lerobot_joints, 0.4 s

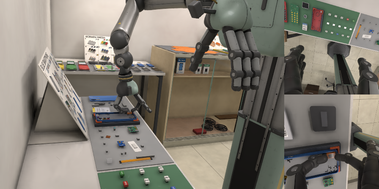R joints 84 59 -123 111 -58 -6 -33, 357 -317 888, -16 6 -98, -97 15 17, 14, tips 0 -18 129, 23 87 141, 0 14 131, -23 86 142. L joints 138 40 -126 131 -65 24 -95, 408 197 1191, 0 0 -100, 0 -100 0, 126, tips 0 76 145, 23 -74 147, 0 -74 147, -23 -74 147. Torso joints 880. Base. Camera 769 556 1282, -45 -84 -30, -89 44 9
{"right_j1.pos": 84.1, "right_j2.pos": 59.3, "right_j3.pos": -122.8, "right_j4.pos": 111.3, "right_j5.pos": -58.5, "right_j6.pos": -6.4, "right_j7.pos": -32.5, "right_grip.pos": 11, "right_thumb_x.pos": 0.0, "right_thumb_y.pos": -17.5, "right_thumb_z.pos": 128.9, "right_index_x.pos": 23.0, "right_index_y.pos": 87.4, "right_index_z.pos": 140.8, "right_middle_x.pos": 0.0, "right_middle_y.pos": 13.9, "right_middle_z.pos": 131.0, "right_ring_x.pos": -23.0, "right_ring_y.pos": 86.1, "right_ring_z.pos": 141.8, "left_j1.pos": 137.6, "left_j2.pos": 40.3, "left_j3.pos": -126.2, "left_j4.pos": 131.4, "left_j5.pos": -65.3, "left_j6.pos": 24.4, "left_j7.pos": -95.0, "left_grip.pos": 100, "left_thumb_x.pos": 0.0, "left_thumb_y.pos": 75.7, "left_thumb_z.pos": 144.9, "left_index_x.pos": 23.0, "left_index_y.pos": -74.1, "left_index_z.pos": 146.5, "left_middle_x.pos": 0.0, "left_middle_y.pos": -74.1, "left_middle_z.pos": 146.5, "left_ring_x.pos": -23.0, "left_ring_y.pos": -74.1, "left_ring_z.pos": 146.5, "t1.pos": 879.8, "forward.pos": 0.0, "left.pos": 0.0, "turn_left.pos": 0.0}

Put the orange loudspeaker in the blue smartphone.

{"right_j1.pos": 84.0, "right_j2.pos": 59.3, "right_j3.pos": -122.8, "right_j4.pos": 111.2, "right_j5.pos": -58.4, "right_j6.pos": -6.4, "right_j7.pos": -32.5, "right_grip.pos": 12, "right_thumb_x.pos": 0.0, "right_thumb_y.pos": -18.5, "right_thumb_z.pos": 128.9, "right_index_x.pos": 23.0, "right_index_y.pos": 87.2, "right_index_z.pos": 141.0, "right_middle_x.pos": 0.0, "right_middle_y.pos": 14.9, "right_middle_z.pos": 131.0, "right_ring_x.pos": -23.0, "right_ring_y.pos": 87.0, "right_ring_z.pos": 141.9, "left_j1.pos": 137.6, "left_j2.pos": 40.3, "left_j3.pos": -126.2, "left_j4.pos": 131.3, "left_j5.pos": -65.3, "left_j6.pos": 24.4, "left_j7.pos": -95.0, "left_grip.pos": 100, "left_thumb_x.pos": 0.0, "left_thumb_y.pos": 75.7, "left_thumb_z.pos": 144.9, "left_index_x.pos": 23.0, "left_index_y.pos": -74.1, "left_index_z.pos": 146.5, "left_middle_x.pos": 0.0, "left_middle_y.pos": -74.1, "left_middle_z.pos": 146.5, "left_ring_x.pos": -23.0, "left_ring_y.pos": -74.1, "left_ring_z.pos": 146.5, "t1.pos": 879.7, "forward.pos": 0.0, "left.pos": 0.0, "turn_left.pos": 0.0}
